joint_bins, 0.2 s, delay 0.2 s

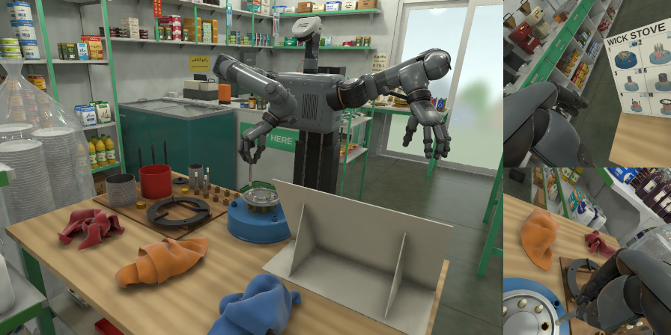R joints 105 28 -91 83 -107 93 -67, 548 42 237, 3 -4 -100, 79 -61 5, 0, tips 17 40 124, 24 53 124, 6 57 124, -13 42 57. L joints 71 139 -74 116 -91 59 -132, 399 523 332, 0 0 -100, -70 -71 0, 96, tips 17 13 122, 29 -106 123, 6 -107 125, -18 -107 121. Torso joints 683. Camera 1418 636 579, -78 -53 -33, -57 82 2

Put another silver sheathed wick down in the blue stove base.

128 127 128 127 128 128 128 0 128 128 128 128 128 128 128 128 128 128 128 128 128 128 128 128 128 128 128 255 128 128 128 128 128 128 128 128 128 128 128 128 128
